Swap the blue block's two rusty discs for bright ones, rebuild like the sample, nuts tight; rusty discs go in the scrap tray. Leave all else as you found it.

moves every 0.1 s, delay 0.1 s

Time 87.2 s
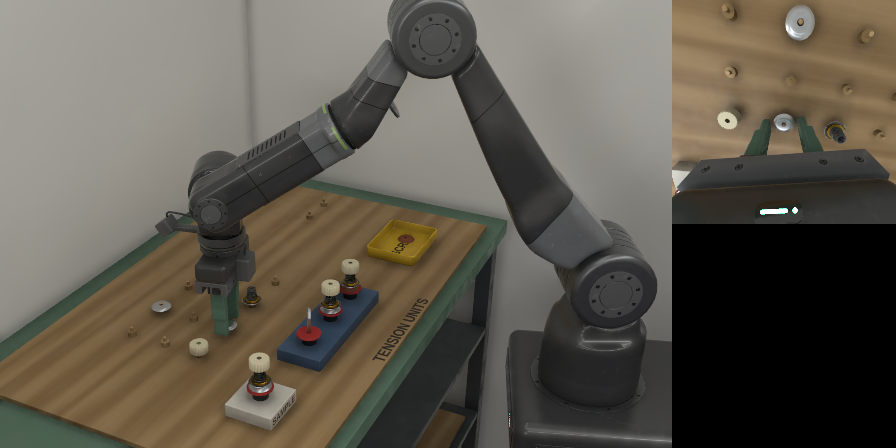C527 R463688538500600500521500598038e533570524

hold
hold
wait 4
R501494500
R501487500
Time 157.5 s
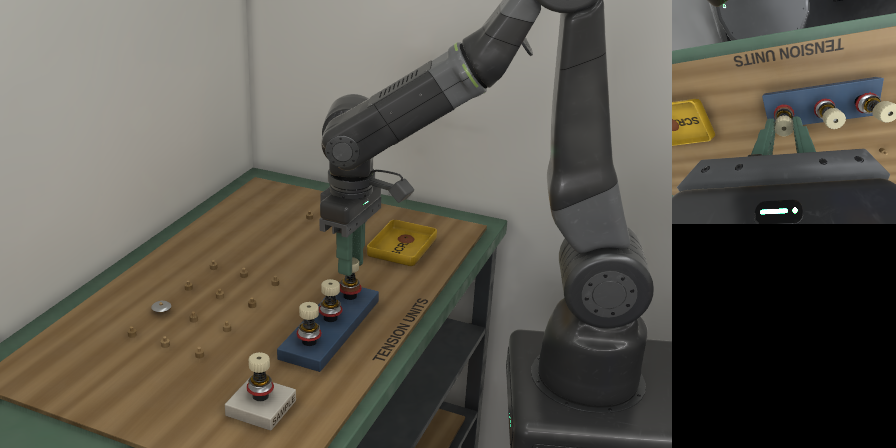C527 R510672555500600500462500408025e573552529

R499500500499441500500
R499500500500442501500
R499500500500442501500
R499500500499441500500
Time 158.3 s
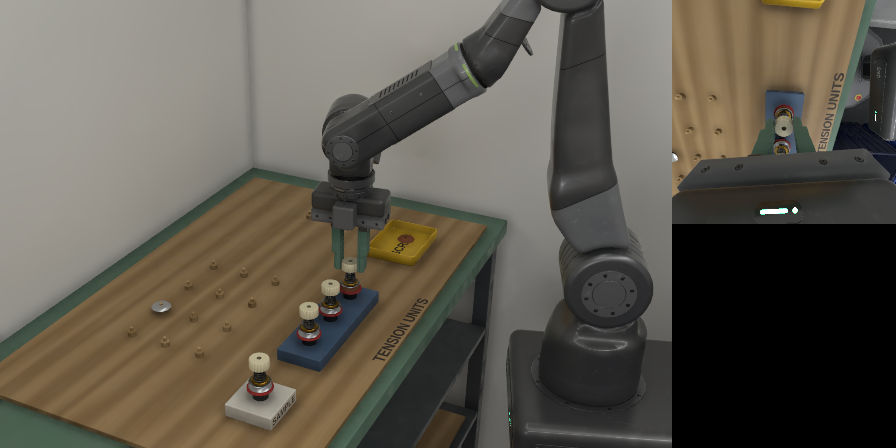C527 R510672555500600500600500493025e573552529

R500500499500441500500
R500500499500441500500
R500500499500442500500
R500500499500449500500
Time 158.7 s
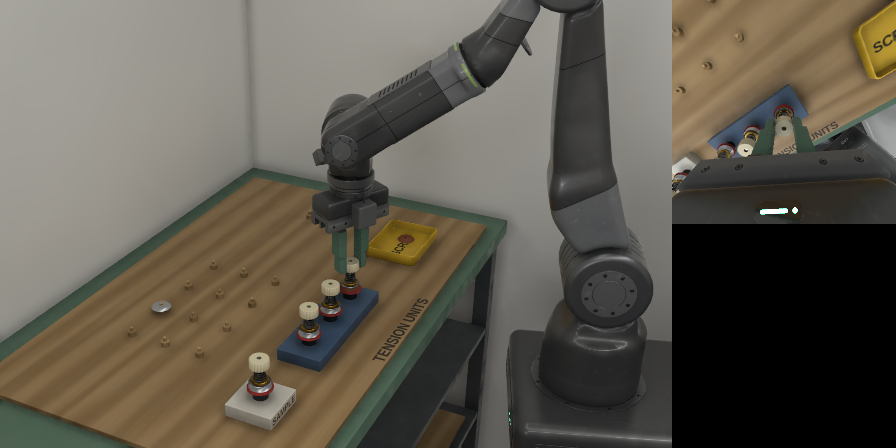C527 R509672555500600500575500566025e573552529

R500500500499460500500
R500500500499477500500
R500500500500492500500
hold
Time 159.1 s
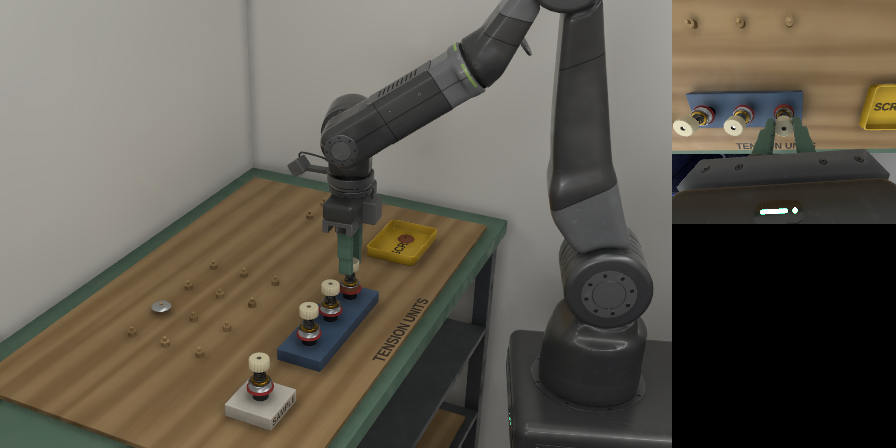C527 R509672555500600500535500594025e573552529

hold
R500500499500511501510
R500500500500525500507
R500500500500540500500
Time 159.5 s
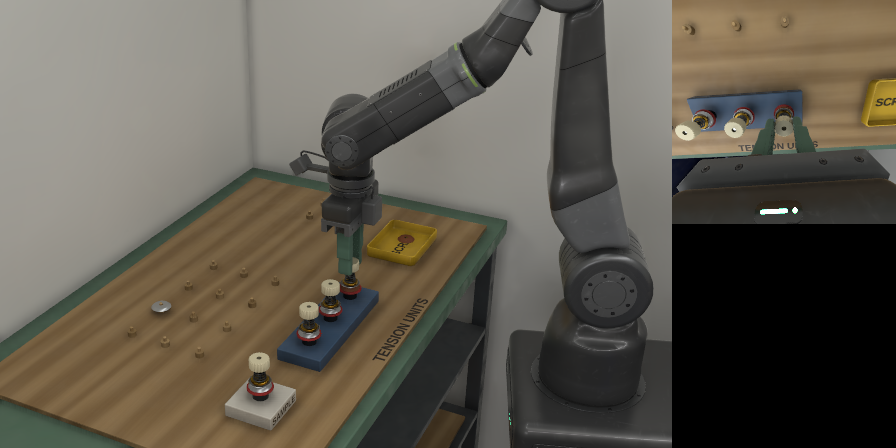C527 R509672555500600500551500586025e573552529

R500500500500552500500
R501500499500558500500
R501500499500559500500
R501499500500559500500
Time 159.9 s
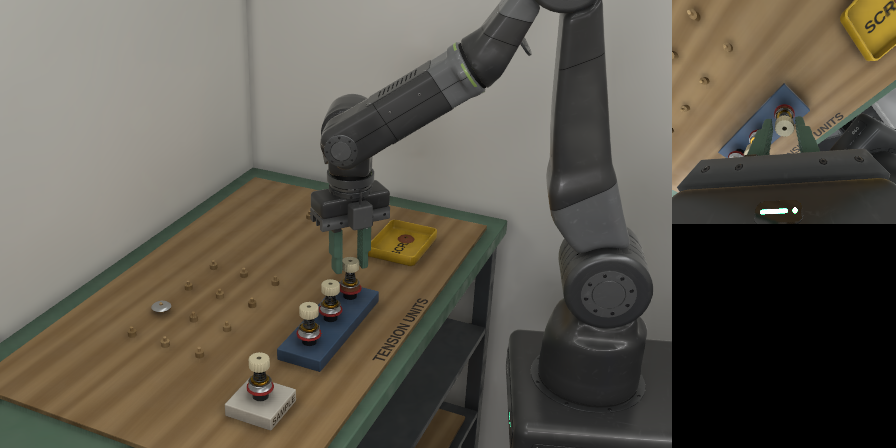C527 R509673555500600500595500531032e573552529

R500499500500559500500
R500500500500559500500
R501500500500559500500
R501500500500559500500
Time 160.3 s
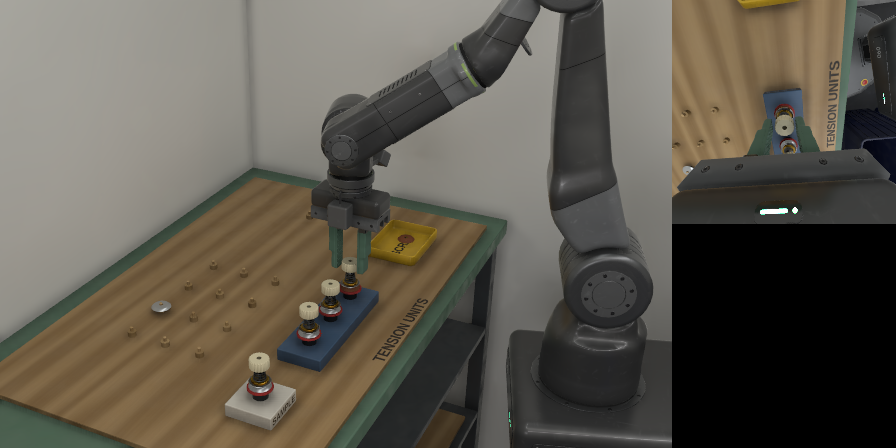C527 R509673555500600500583500445032e573552529

R501499500500559500500
R500499500500559499500
R500500500500558499500
R500500500500558500500
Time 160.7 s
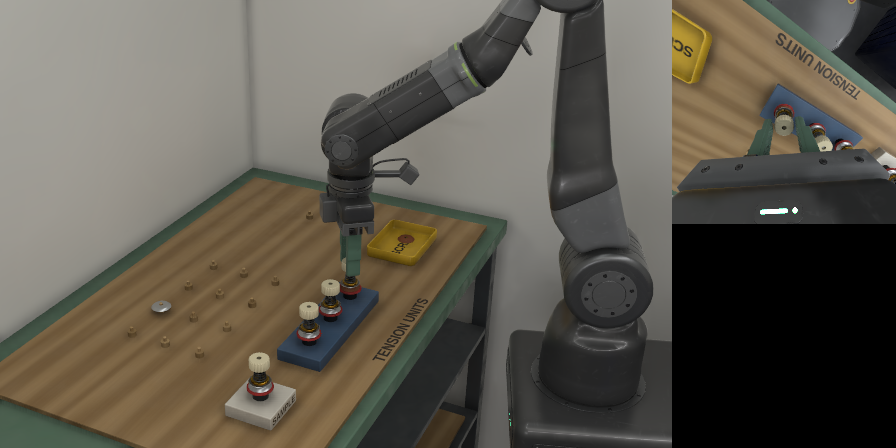C527 R509672555500600500509500400032e573552529

R501500499500559500500
R501500499500559500500
R501500500500559500500
R501499500500559500500
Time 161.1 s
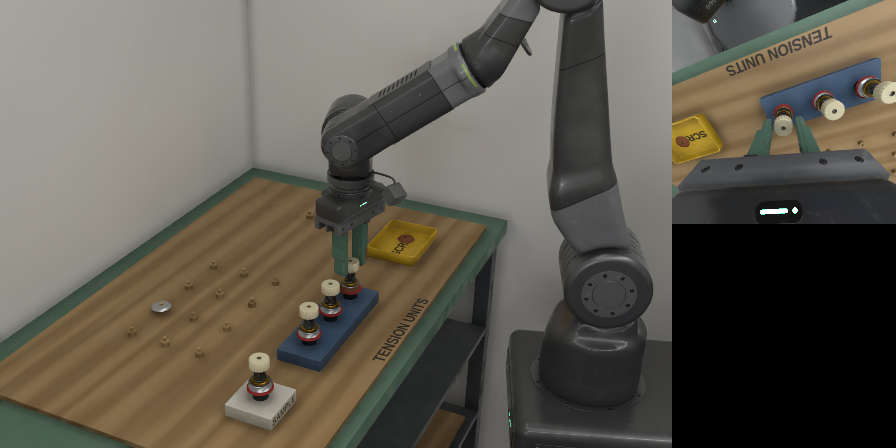C527 R509673555500600500428500431032e573552529

R501499500500559500500
R500499500500559500500
R500500500500559500500
R500500500500559500500
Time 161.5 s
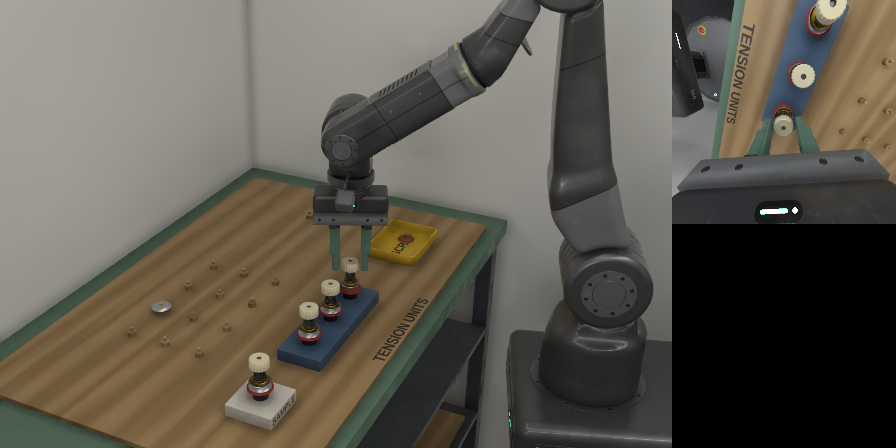C527 R509672555500600500401500513032e573552529

R501500500500557500500
R501500500500550500500
R501499500500539500481
R500499499500513500500
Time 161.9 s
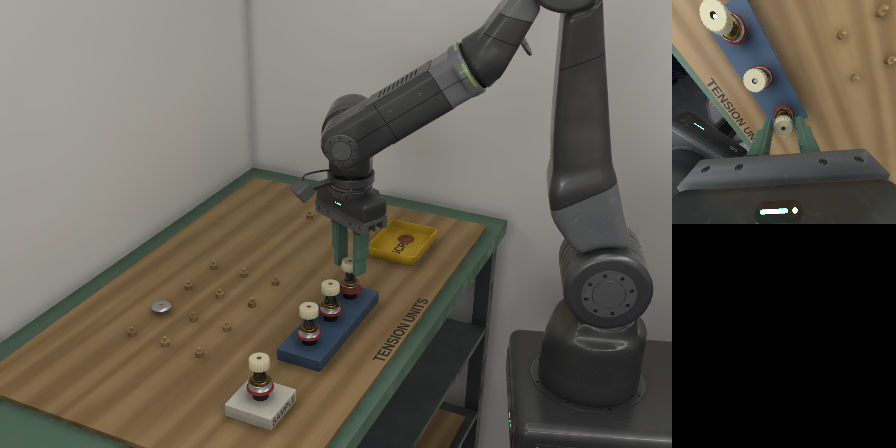C527 R509672555500600500445500584032e573552529

R500500499500485500500
R501500500500461500500
R501500500500447500500
R501500500500442500500
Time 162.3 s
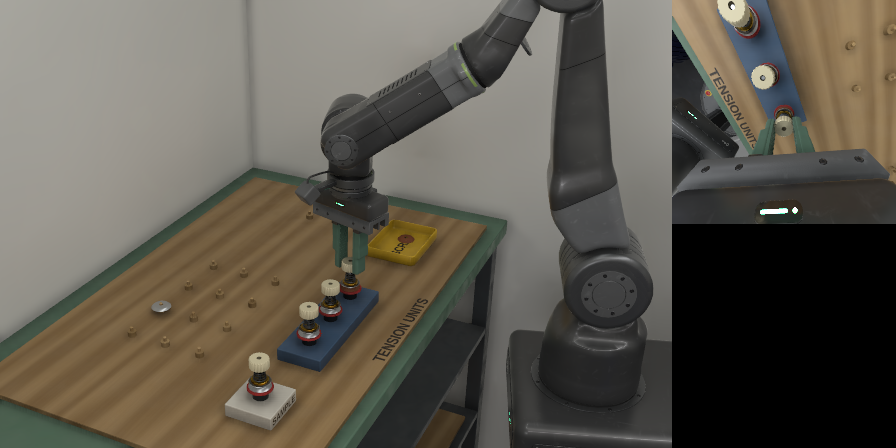C527 R509672554500600500418500557024e573552529

R500500501500441501500
R500500501500441501500
R500500501500441500500
R500500501500441500500
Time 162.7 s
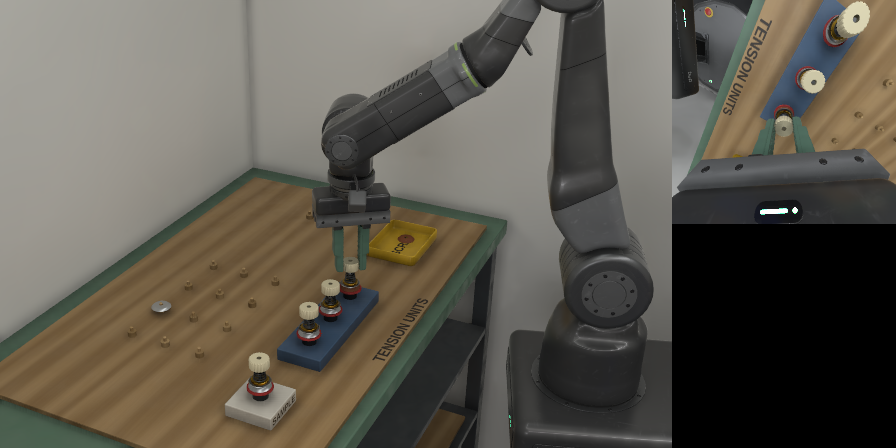C527 R510672554500600500408500462024e573552529

R500500500500441501500
R499500500500441501500
R499500500500441500500
R499500500500442500500
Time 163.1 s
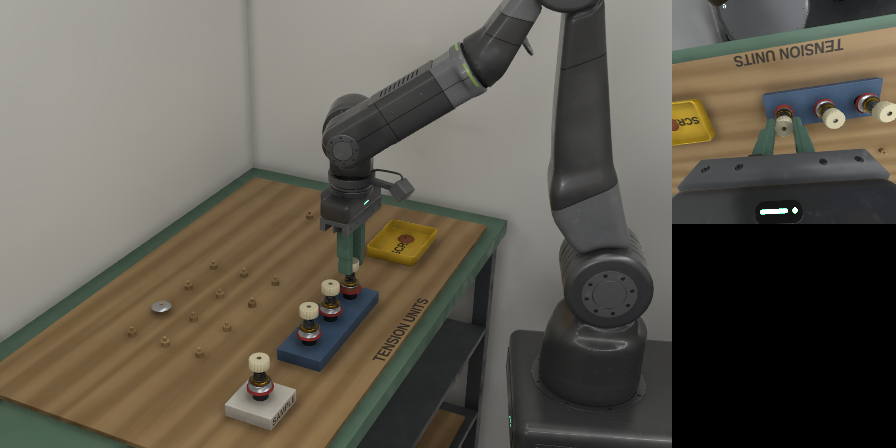C527 R510672555500600500472500404024e573552529

R499500500499442500500
R499500500499441501500
R499500500500441501500
R499500500500441500500
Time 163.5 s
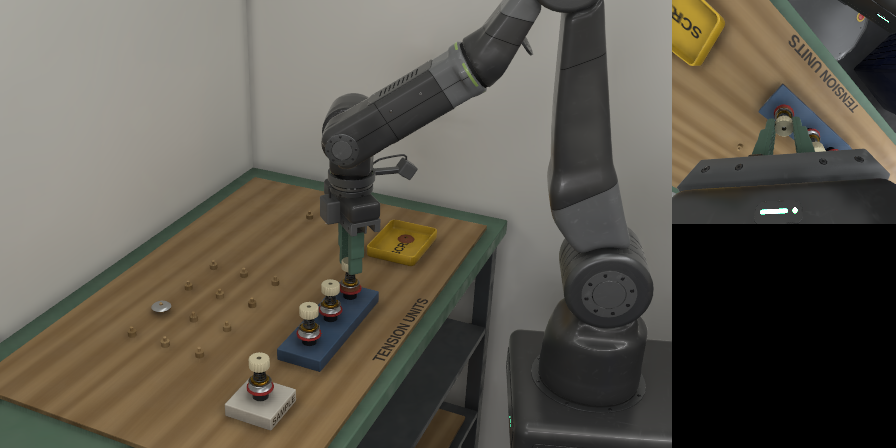C527 R510672555500600500557500418024e573552529

R499500499500441500500
R500500499500441501500
R500500499500441501500
R500499499500441500500
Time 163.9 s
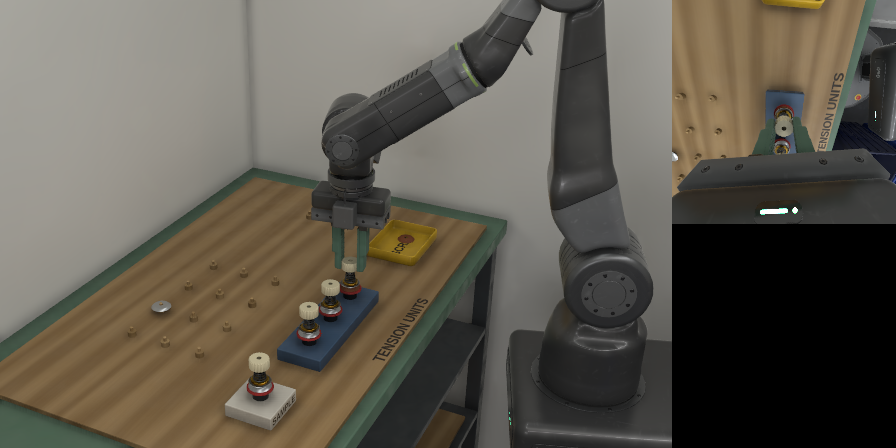C527 R510672555500600500600500493024e573552529

R500499499500441500500
R500499499499441500500
R500498499499442500500
R500498500500449500500
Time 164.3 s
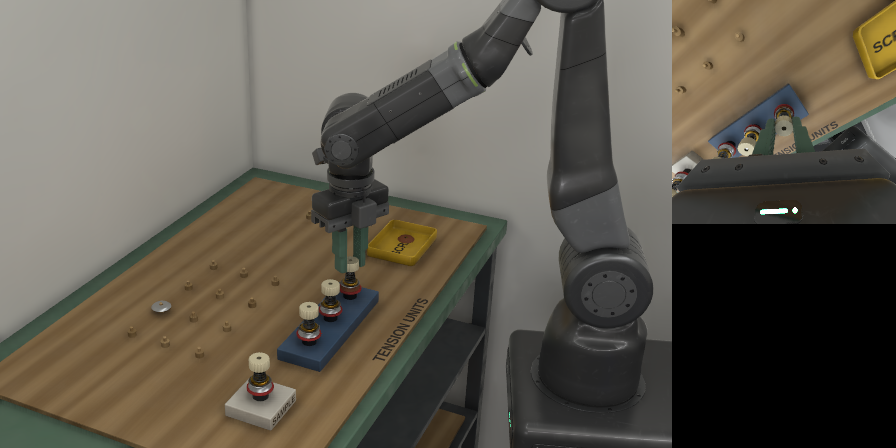C527 R509672555500600500568500574024e573552529

R501498500500460501500
R501499500500477501500
R501500500500492500500
hold
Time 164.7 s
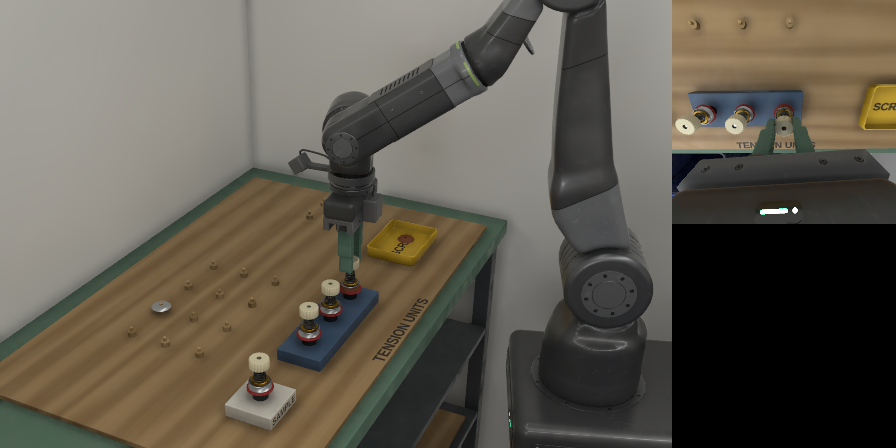C527 R509672555500600500535500594024e574552529

hold
R500493500
R499488500
R495488500
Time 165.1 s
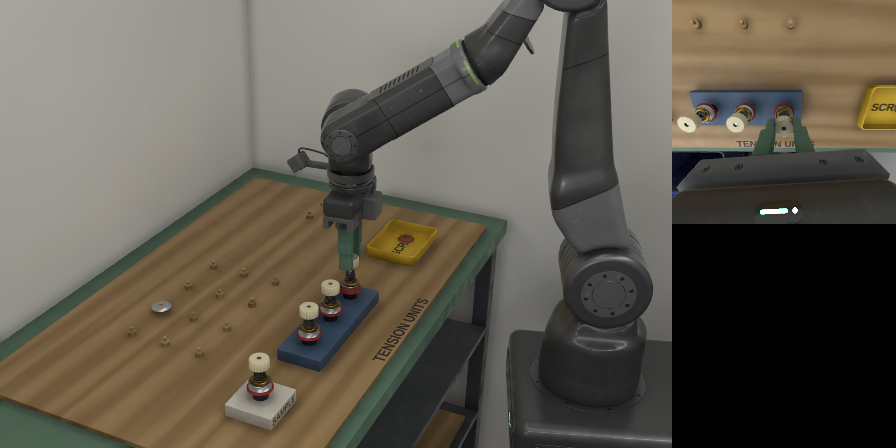C527 R509670555500600500535500594024e574552529

R487492500
R474496500
R462499500
R456503500
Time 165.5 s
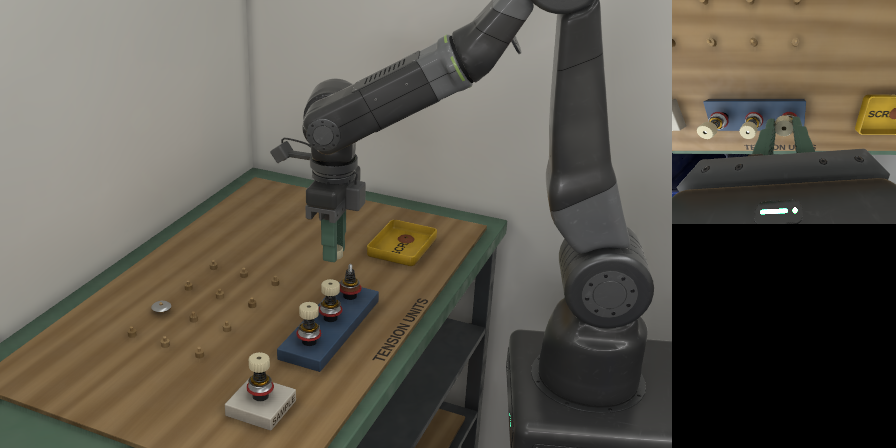C527 R498667555500600500535500594024e568553529

R456507501
R457517501500499501500
R458527501
R463532500
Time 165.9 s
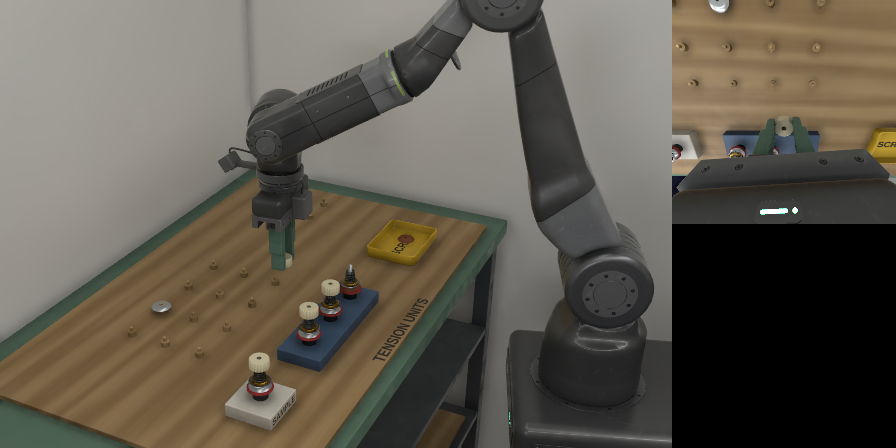C527 R481673555500600500534500594024e554558530

R472531500
R485522500
R496512500
R500504500
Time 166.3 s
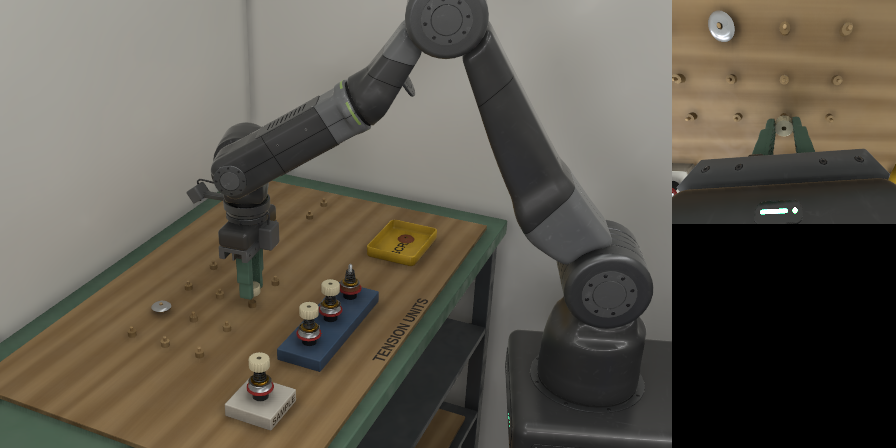C527 R471684555500600500534500594024e539567532

R501501500
hold
hold
R501501500
R501503500
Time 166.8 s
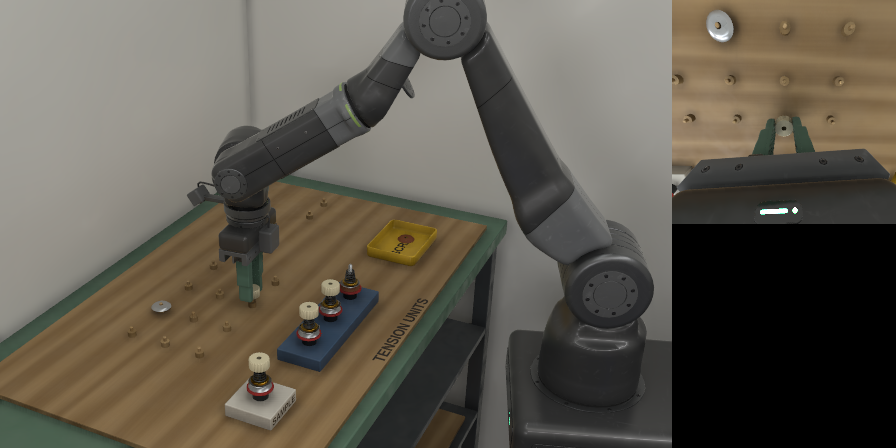C527 R471685555500600500534500594024e538567532

R501505500
R501506499
R501504499
R501502500
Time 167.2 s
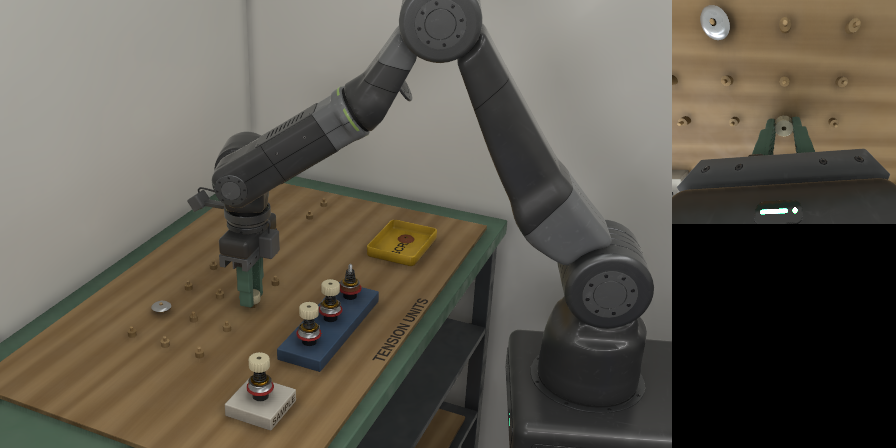C527 R471688555500600500534500594024e537568532

hold
hold
R501500500500500500510
hold
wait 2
